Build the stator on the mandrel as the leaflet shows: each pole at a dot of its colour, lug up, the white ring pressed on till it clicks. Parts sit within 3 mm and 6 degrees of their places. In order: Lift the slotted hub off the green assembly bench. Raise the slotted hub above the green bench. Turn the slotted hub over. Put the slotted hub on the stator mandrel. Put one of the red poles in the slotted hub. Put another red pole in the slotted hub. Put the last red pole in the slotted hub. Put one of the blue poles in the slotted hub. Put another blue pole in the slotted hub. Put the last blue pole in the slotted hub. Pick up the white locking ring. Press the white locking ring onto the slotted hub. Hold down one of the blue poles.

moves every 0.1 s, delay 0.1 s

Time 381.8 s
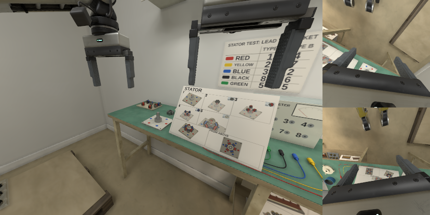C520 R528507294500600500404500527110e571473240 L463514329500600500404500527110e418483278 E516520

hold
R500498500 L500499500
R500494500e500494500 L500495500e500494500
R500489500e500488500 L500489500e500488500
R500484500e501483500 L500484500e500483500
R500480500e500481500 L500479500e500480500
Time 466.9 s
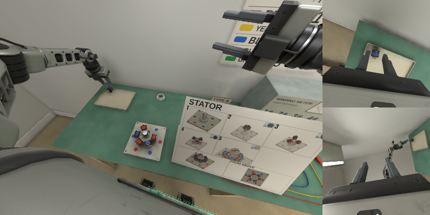C551 R533520323421500561500600499050e625515235 L410613389501596527600500496036e404533307 E518551

L501505500
hold
hold
hold
L501505502500501500503
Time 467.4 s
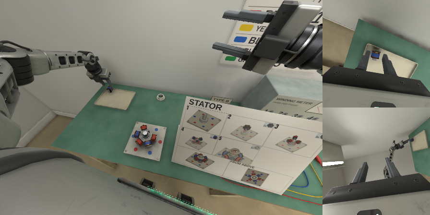C551 R533520323421500561500600500050e625515235 L410615389501596527600500496036e404534307 E518551

L501511504
L501517505
L501521506501500500500
L501519506
L500513504
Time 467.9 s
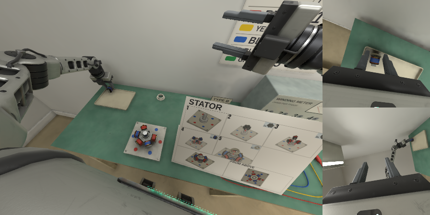C551 R533520323421500561500600500050e625515235 L410624391502596528600500495039e411541310 E518551

L500506502
hold
hold
L500500500500500500461
hold
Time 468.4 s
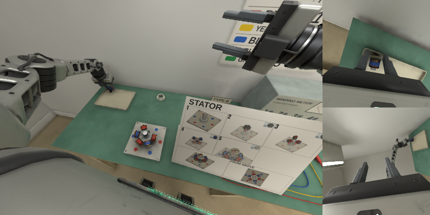C551 R533519323421500561500600500050e625515235 L410625392502596528600500495031e412542311 E518551

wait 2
L500499500
L500493500
L500483500
L500467500
L503456497500501500500
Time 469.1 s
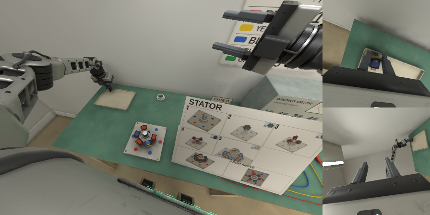C551 R533520323421500561500600500050e625515235 L410620392502596528600500495031e408537310 E518551

L513459486499503500500
L525469474499506500500
L534484466500509500500
L539495461500510500500
L541500458499510500500e486492485
